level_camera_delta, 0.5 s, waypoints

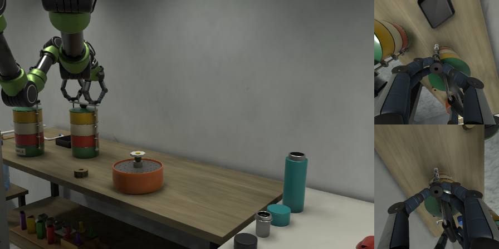R -398 257 1680, -1 100 -1, -77 -1 -64, 18, tips 0 -20 144, 12 16 146, -12 14 145. L -517 257 1767, -1 100 0, 96 1 28, 17, tips 0 19 145, 12 -15 146, -12 -17 147. Base. Camera 1322, 0 21 98, 100 -2 0

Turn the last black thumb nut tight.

R502499499500535498485t500506498i500492497m500495498 L500499500499535499485t500489496i500507498m500509497 B500500500
